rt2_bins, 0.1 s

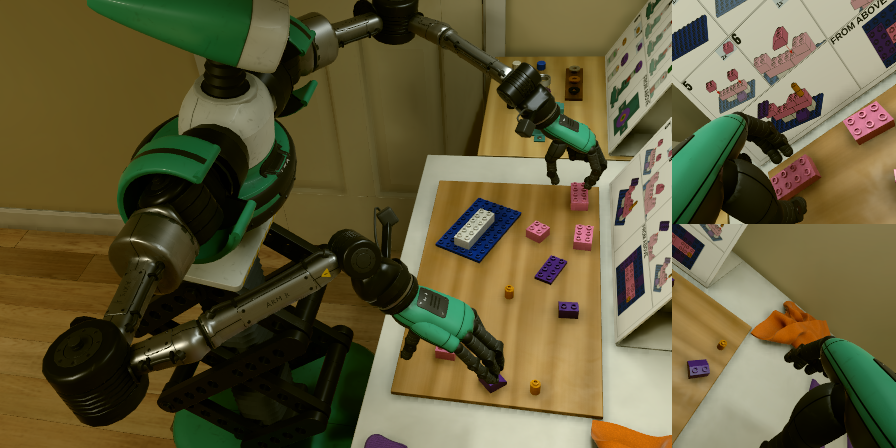R 463 -313 941, 1 0 -100, 100 0 1, 96, tips 15 -12 123, 21 106 124, 4 106 125, -13 107 122, -28 104 102. L 619 232 831, 0 -1 -100, -100 2 0, 44, tips 15 -17 124, 24 -76 126, 7 -76 125, -10 -40 66, -22 -39 59. Base. Camera 578 -957 1743, -27 72 -64, 96 24 -14

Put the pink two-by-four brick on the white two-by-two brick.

0 128 128 128 128 128 128 0 128 128 128 128 128 128 128 128 128 128 128 128 128 128 128 132 130 126 127 128 131 138 128 128 128 128 128 128 128 128 128 128 128 128 128 128 128 128 128 128
